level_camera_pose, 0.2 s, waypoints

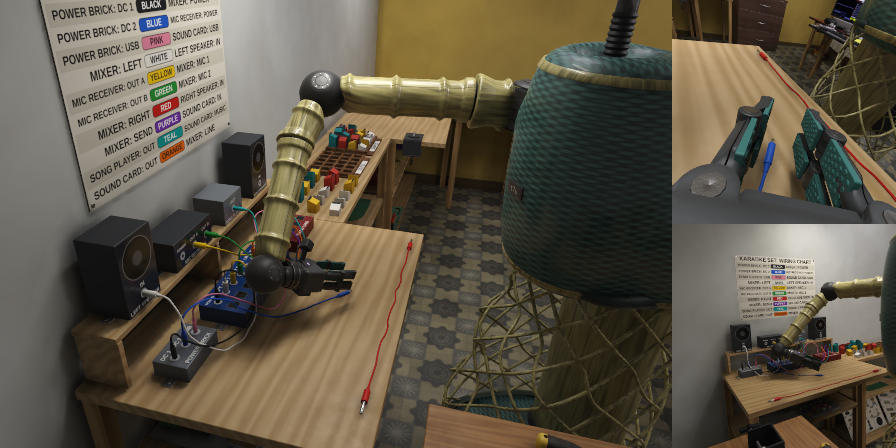R 26 693 1046, 75 37 55, 59 0 -81, 34. Base. Camera 762, 1 46 89, 100 -2 0
R507673512575537555559500419034 B500500500

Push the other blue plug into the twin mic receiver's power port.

R506676512576537554558500419017
